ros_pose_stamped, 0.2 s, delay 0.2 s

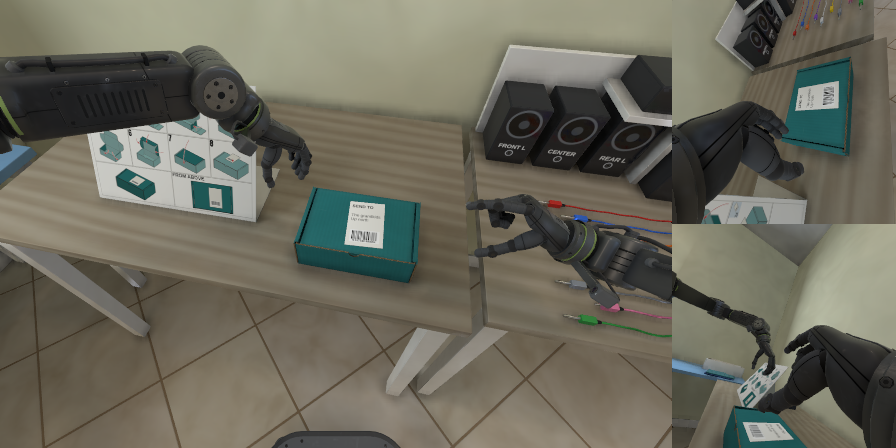R 409 -212 1027, 8 92 -39, 39 33 86, 49, tips 13 -3 104, 13 81 105, 5 36 62, -8 34 55, -18 33 50. L 536 87 1011, -8 12 -99, -54 83 14, 44, tips 13 -11 104, 17 -67 105, 4 -68 105, -11 -69 102, -23 -69 92. Base. Head 0 52. Camera 129 -1 1400, 61 0 -79, 0 -100 0
right_pose: {position: {x: 0.4089, y: -0.2115, z: 1.0272}, orientation: {x: -0.190, y: -0.812, z: -0.547, w: 0.076}}
right_gripper: {position: 0.0486}
right_thumb: {thumb_x: 0.0130, thumb_y: -0.0026, thumb_z: 0.1045}
right_index: {index_x: 0.0129, index_y: 0.0808, index_z: 0.1054}
right_middle: {middle_x: 0.0054, middle_y: 0.0363, middle_z: 0.0624}
right_ring: {ring_x: -0.0083, ring_y: 0.0339, ring_z: 0.0553}
right_little: {little_x: -0.0181, little_y: 0.0326, little_z: 0.0504}
left_pose: {position: {x: 0.5359, y: 0.0871, z: 1.0115}, orientation: {x: 0.286, y: -0.956, z: -0.067, w: 0.021}}
left_gripper: {position: 0.0442}
left_thumb: {thumb_x: 0.0128, thumb_y: -0.0110, thumb_z: 0.1045}
left_index: {index_x: 0.0173, index_y: -0.0675, index_z: 0.1052}
left_middle: {middle_x: 0.0037, middle_y: -0.0681, middle_z: 0.1050}
left_ring: {ring_x: -0.0106, ring_y: -0.0686, ring_z: 0.1024}
left_little: {little_x: -0.0234, little_y: -0.0693, little_z: 0.0917}
base: {forward: 0.0000, left: 0.0000, turn_left: 0.000}
head: {pan: 0.000, tilt: 0.906}

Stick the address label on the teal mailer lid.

finished: true
